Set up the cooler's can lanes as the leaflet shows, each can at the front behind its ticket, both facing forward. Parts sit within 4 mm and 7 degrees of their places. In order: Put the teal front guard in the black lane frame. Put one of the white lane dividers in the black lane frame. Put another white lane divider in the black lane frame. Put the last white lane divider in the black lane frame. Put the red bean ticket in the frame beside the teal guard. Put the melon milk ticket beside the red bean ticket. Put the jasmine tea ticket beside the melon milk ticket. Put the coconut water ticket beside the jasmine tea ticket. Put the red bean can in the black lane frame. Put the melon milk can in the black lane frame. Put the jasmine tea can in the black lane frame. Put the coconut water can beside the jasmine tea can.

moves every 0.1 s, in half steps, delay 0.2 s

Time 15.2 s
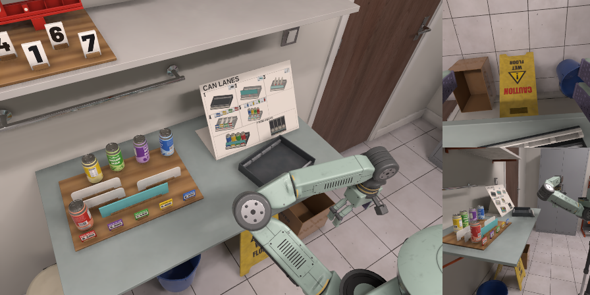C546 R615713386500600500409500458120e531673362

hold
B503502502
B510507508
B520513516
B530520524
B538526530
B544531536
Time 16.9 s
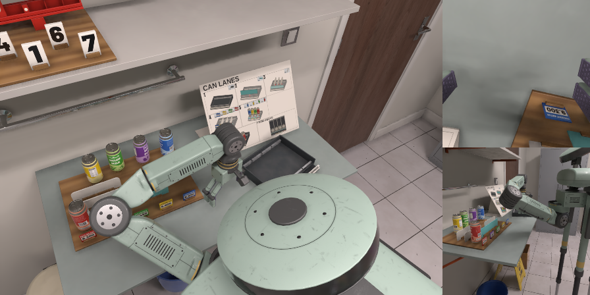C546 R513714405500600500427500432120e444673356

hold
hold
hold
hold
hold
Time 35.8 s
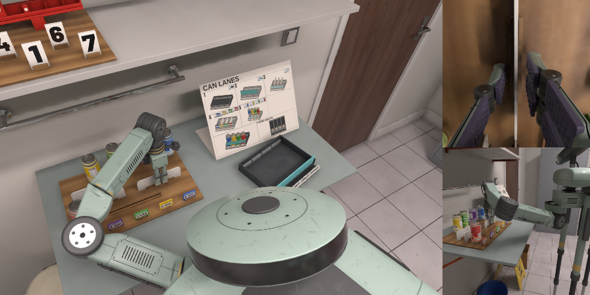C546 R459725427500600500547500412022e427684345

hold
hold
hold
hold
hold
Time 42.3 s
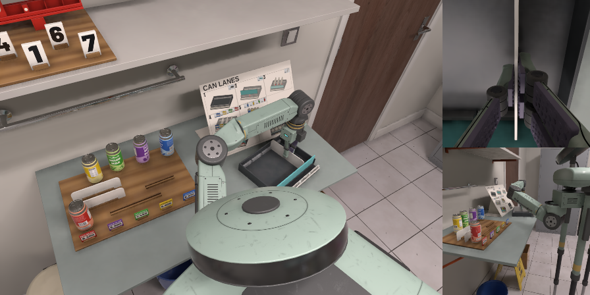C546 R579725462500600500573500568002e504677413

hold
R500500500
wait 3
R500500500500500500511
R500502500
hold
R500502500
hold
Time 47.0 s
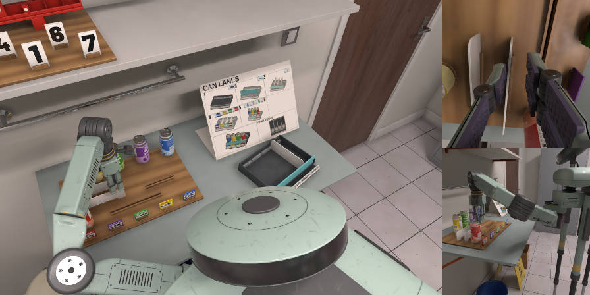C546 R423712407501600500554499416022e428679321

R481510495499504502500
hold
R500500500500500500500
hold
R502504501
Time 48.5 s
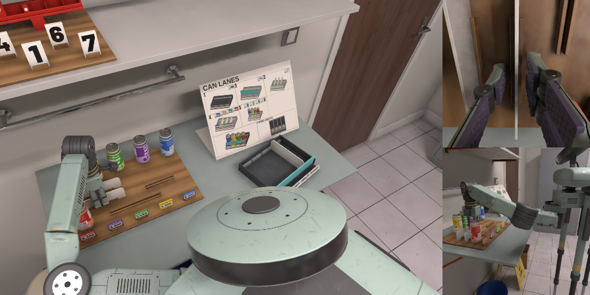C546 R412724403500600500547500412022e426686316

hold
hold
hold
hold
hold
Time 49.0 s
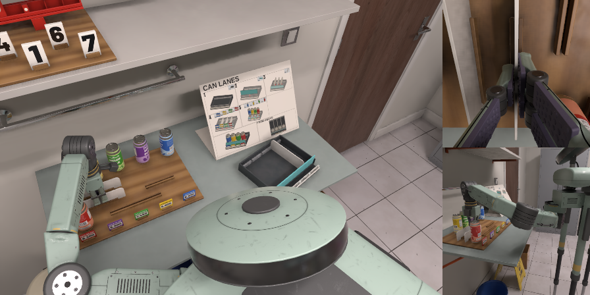C546 R412724403500600500547500412003e426686316

hold
hold
R500484500
R502466501
R511450504500494500500
R524444511500488500500
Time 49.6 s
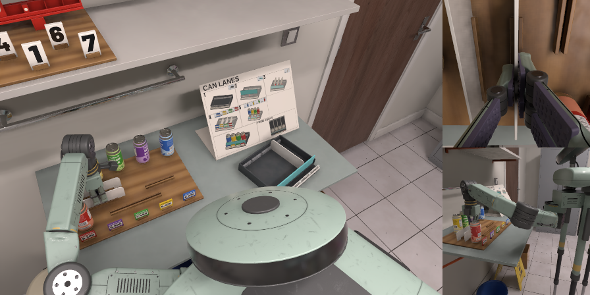C546 R412722403500600500547500412002e426686316

R551446524500482500500
R575450533500476500500
R592460540498472499500
R597470542500470500500
R598478545501468498500
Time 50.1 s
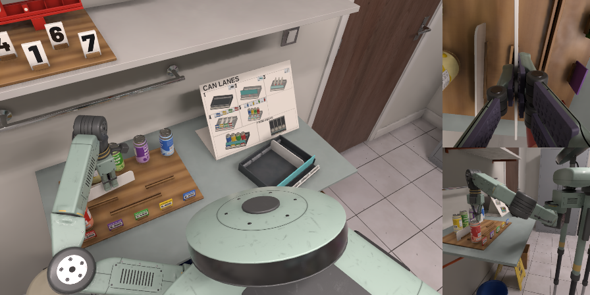C546 R425708408500600500561500420002e429677321

R598482545501466498500
R598486545501466498500e509482553
R599490543501464498500e507492559
R598494540501464498500e505502564
R597496538500464500500e511498565
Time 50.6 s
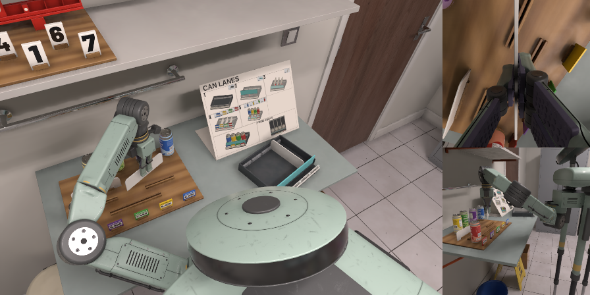C546 R452703420500600500582500443002e433667334

R597500538500462500500e512502569
R596504535500462500500e515498566
R595506531501462498500e516504569
R596506529501462498500e519512572
R598508529501462498500e525510574
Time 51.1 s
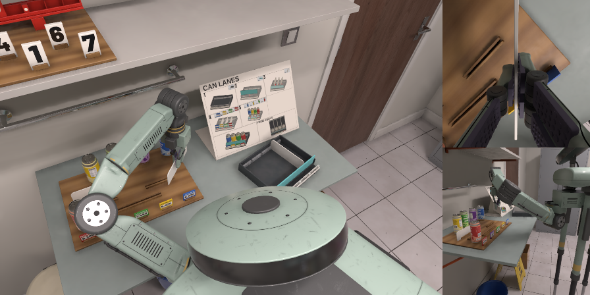C546 R478703430499600499596501474002e436666352

R594508528500462500500e529508574
R597508527500462500500e536504572
R599510528501462498500e543496566
R603510527501462498500e548504570
R603510527500464500500e553506572
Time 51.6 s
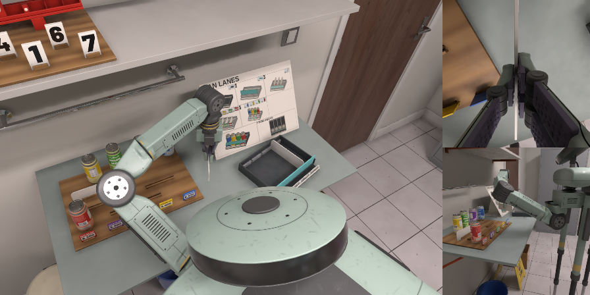C546 R505705437500600499600501509002e444668371

R605512528502464501500e558514576
R605512528503464499500e564506568
R603512527501466498500e570500557
R605510528500466500500e577512562
R607512529500468500500e582514560
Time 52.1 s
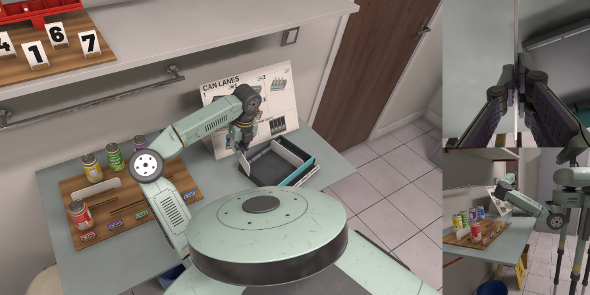C546 R533708444500600500591500541002e460669391

R603514527501472498500e583504547
R599514526503474499500e584498539
R591514525503478499500
R560516517503486499500
R531520508
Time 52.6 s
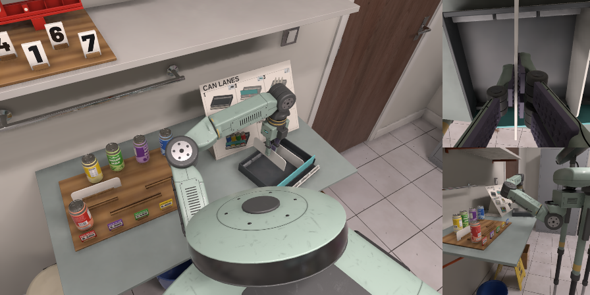C546 R561712451499600499577501564002e483670405

R509514504501498498500
hold
hold
hold
R501500498
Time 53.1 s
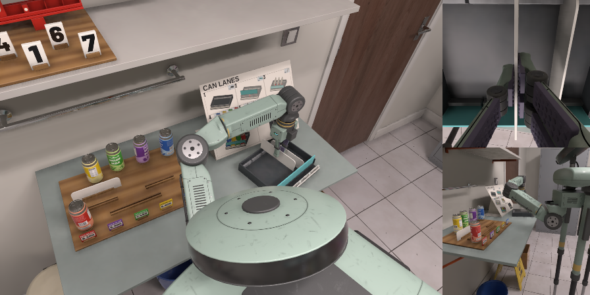C546 R567715453500600500574500568002e490671408

R504504495
R507506494
R504508495
R501510496
R501512498
R500512500
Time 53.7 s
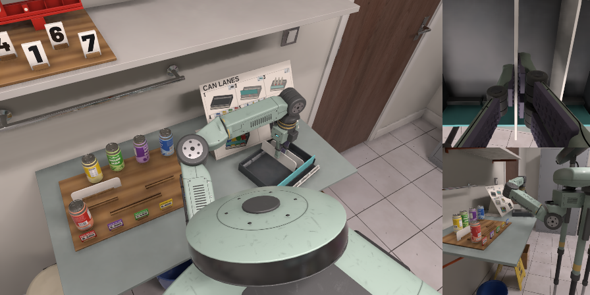C546 R568716452500600500574500568002e490672408

R500512500
R500510500
R500510500
R500512500
R500512500
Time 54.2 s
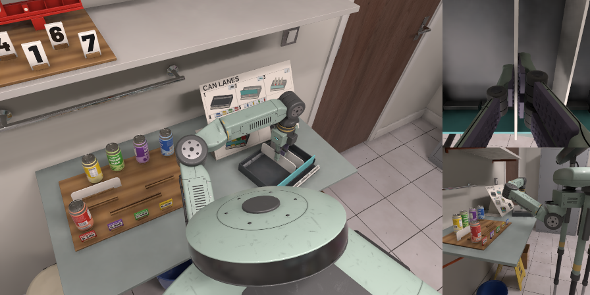C546 R568719452500600500574500568002e490673409

R500510500
R500510500
R500512500
R500514500499500502500
R500512500
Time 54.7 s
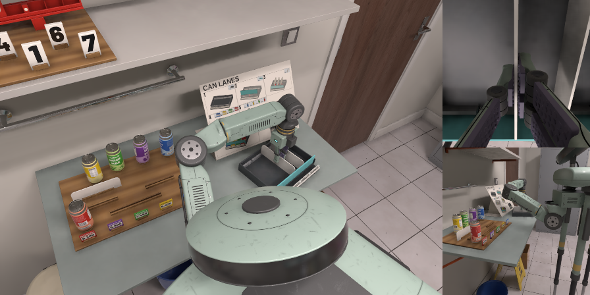C546 R568722452500600500574500568002e489674409

R500512500
hold
hold
R500502500500500500511
hold
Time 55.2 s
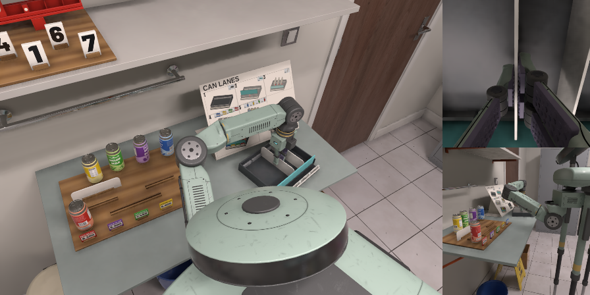C546 R568725452500600500574500568002e489675410

hold
hold
hold
hold
hold
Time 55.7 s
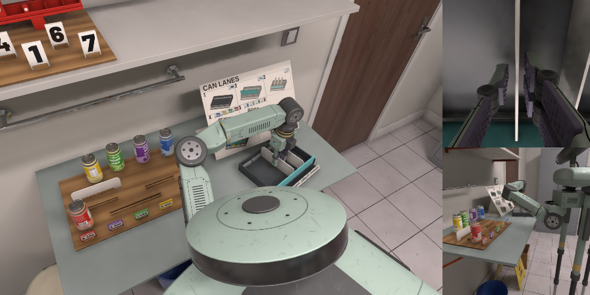C546 R568725452500600500574500568017e489675410

hold
hold
hold
hold
R500476500
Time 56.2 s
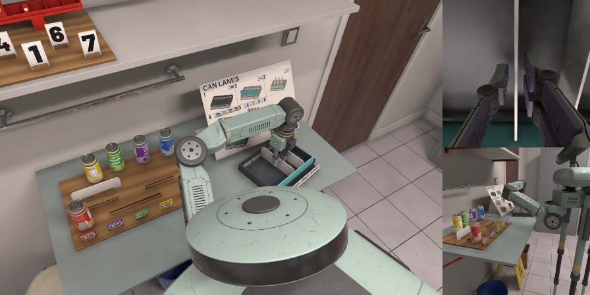C546 R568725452500600500574500568017e489675410

R496450499500504500500
R482432491500510500500
R463428486500514500500
R436436477500520500500
R415450469500524500505
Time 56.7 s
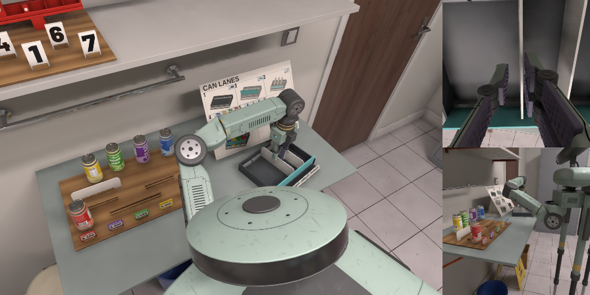C546 R566714451500600500577500564017e489672408

R403464467500528500500e420500463
R398474465500530500500e417508459
R398482465497530501500e418514457
R393484465497532501500e419518454
R395486466499534502500e424522451
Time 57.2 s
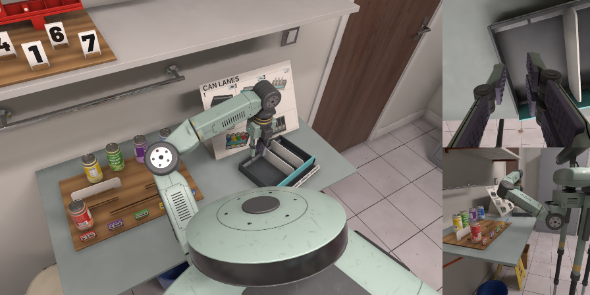C546 R542703442500600501590499544022e471669398

R393490467499536502500e427528450
R393490467497536501500e430516436
R395492468497536501500e436506428
R395494468499536502500e442500422
R394498469499538502500e446500417
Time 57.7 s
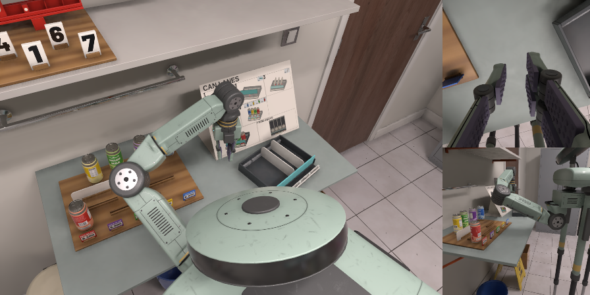C546 R513700433500600501599500513022e450674384

R393500471500538500500e454496414
R397502473498536499500e462494415
R394504474499538502500e468502421
R395508477499538502500e473508427
R395510478499538502500e478506429
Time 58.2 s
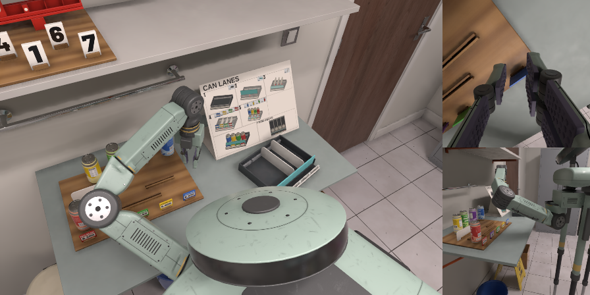C546 R485699426501600500598499478022e436674361

R393510478499538502500e483498427
R393512478500536500500e486506437
R394514480500536500500e490504443
R393518482499536502500e491508451
R394518480501534503500e496500455
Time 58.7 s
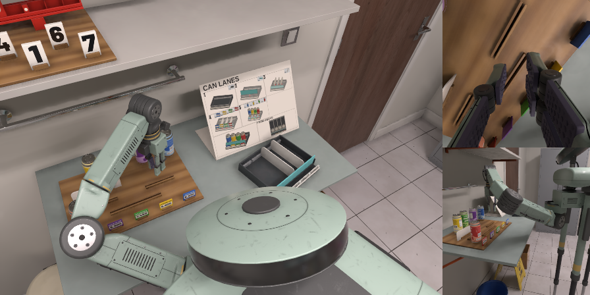C546 R456702420501600500584499446022e430676342

R393520482499532502500e497506464
R391520481499532502500e494514476
R395522483499530502500e498506478
R395520483501528503500e498504482
R397520484501524503500e495514492
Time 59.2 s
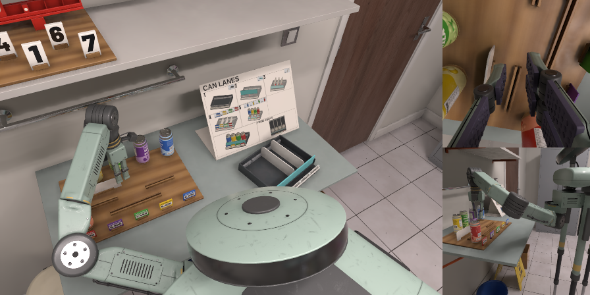C546 R426707415501600500564499423022e428678331

R401522485500522500500e494518500
R426522491500516500500e494518504
R455520495501510503500
R481512499
hold
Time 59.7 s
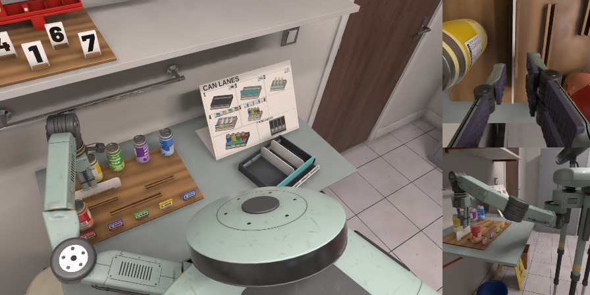C546 R402713411501600500549499413022e427681329

hold
hold
hold
hold
R502522501500502500500e500496494
R502542501e501496486
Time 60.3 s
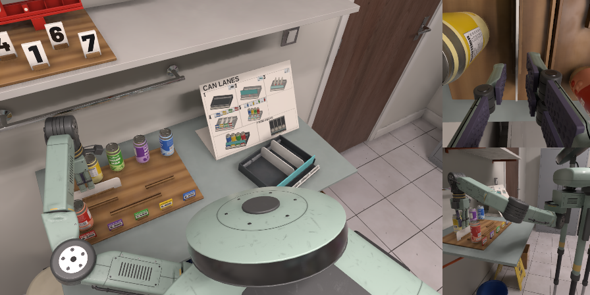C546 R401714411500600500548500412022e426682329

R500550500e499506487
R498546499
R500528500
hold
hold
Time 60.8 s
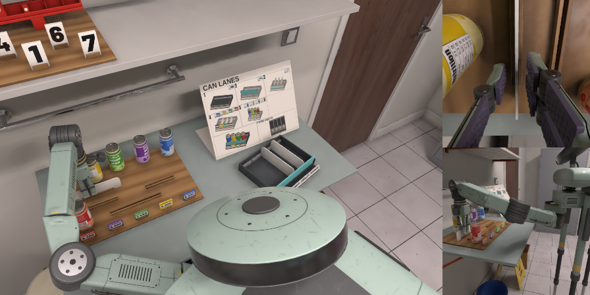C546 R401724411500600500547500412022e426684326

R500500500500500500478
hold
hold
hold
hold
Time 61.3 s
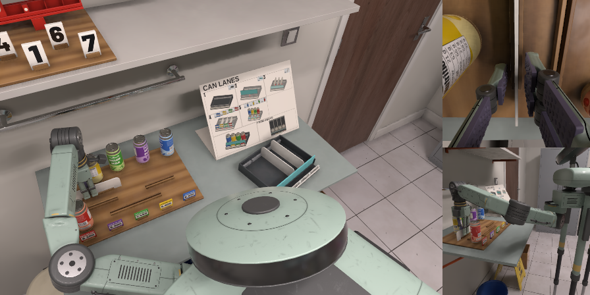C546 R401725411500600500547500412016e426684326

hold
hold
hold
hold
hold
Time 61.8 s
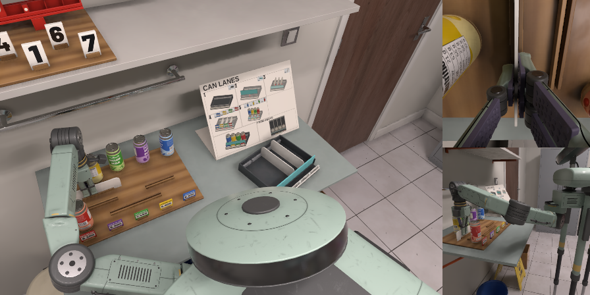C546 R401725411500600500547500412002e426684326

R500482500
R502466501500498500500
R514456501500494500500
R530456505500490500500
R560458511500484500500
R587466514498478499500
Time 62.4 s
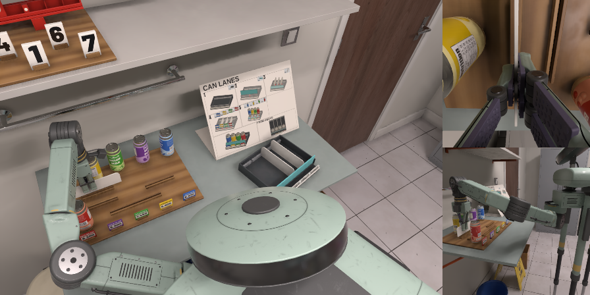C546 R403718411500600500550500413002e427681327

R601476516498472499500
R607482516501468498500
R609486517501466498500
R607490518501466498500
R607494518501466498500e503490525
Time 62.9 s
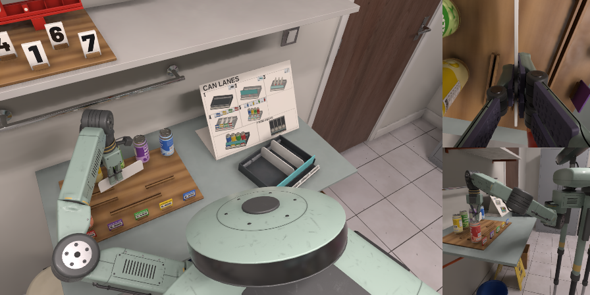C546 R428710415499600500569501428002e430673327

R609494519501464498500e500498532
R602496518499462497500e497506540
R600498519499462497500e505494543
R597500521501462498500e508494546
R596502518501464498500e506502552
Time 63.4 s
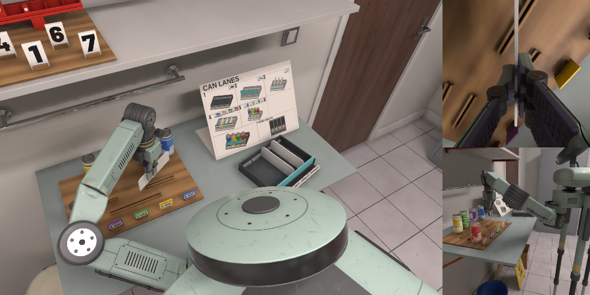C546 R456708419500600500589500454002e432670334

R598502519501464498500e504512562
R595502520501462498500e510502562
R596504518500462500500e515502566
R596504518500462500500e521496566
R598504519501462498500e526502572
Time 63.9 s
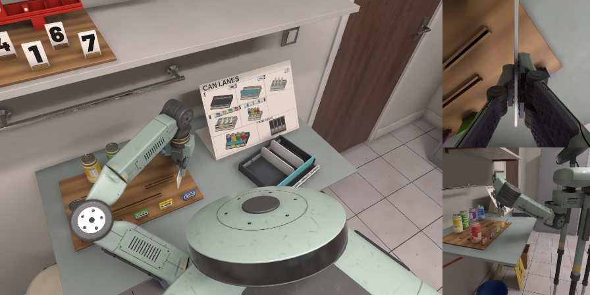C546 R482709424500600500599500487002e434669349

R596502518501462498500e528508577
R598504519501464498500e534506578
R600504519501464498500e543502577
R604504519500462500500e551498578
R606504520500462500500e559502581
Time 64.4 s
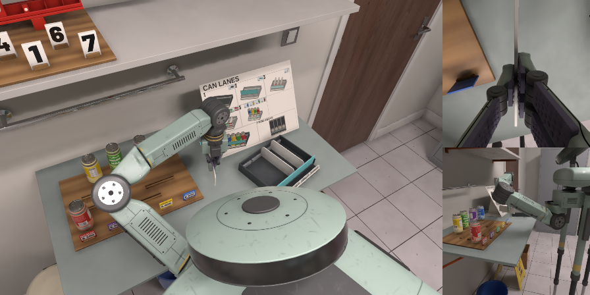C546 R509710429500600500598500521002e442669369

R606504520501464498500e563502576
R608506520501466498500e569508576
R608506520501468498500e575510572
R604506519501472498500e578498558
R600506519501474498500e579506556
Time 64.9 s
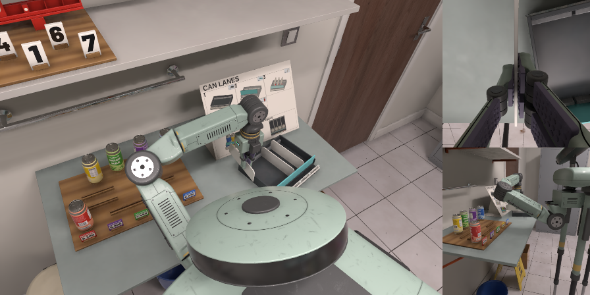C546 R538711434500600500585501552002e459670390

R588508517502478501500e572516552
R560516512502486501500e549516534
R532518506501492498500
R512512502
R502504501
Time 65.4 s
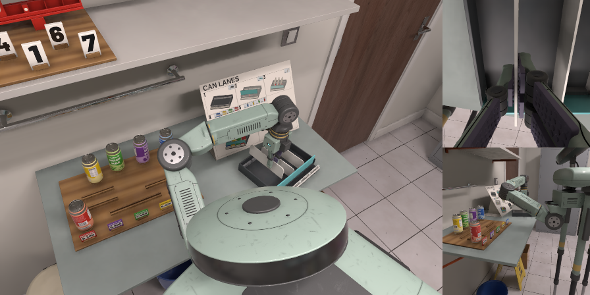C546 R560714438499600500574501567002e478672404

hold
hold
R501500498
R504504495
R505506493502502501500
R504508495
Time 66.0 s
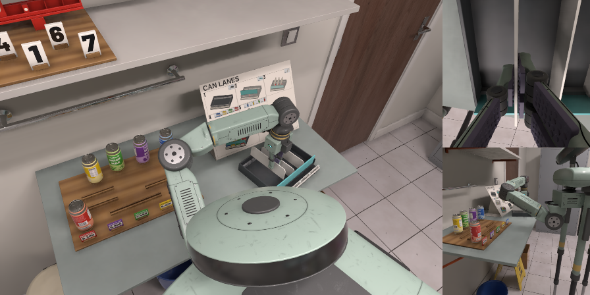C546 R561715438500600500573500568002e479673405

R503510497
R501512498
R500512500
R499512502
R500512500
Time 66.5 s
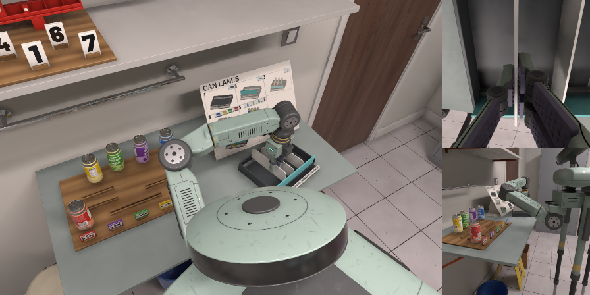C546 R561718437500600501574500567002e479674405

R500512500
R500510500
R500510500
R500510500
R500512500
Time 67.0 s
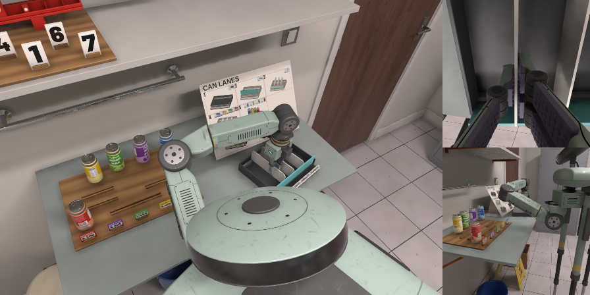C546 R561721437500600501574500567002e478675405

R500512500
R500512500
R500512500
R500512500
hold
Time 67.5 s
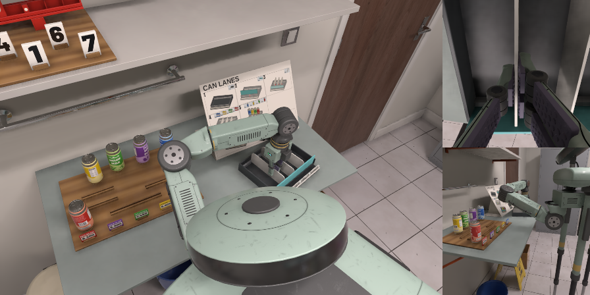C546 R562724437500600501574500567002e478676406

hold
R500502500499500502511
hold
hold
hold
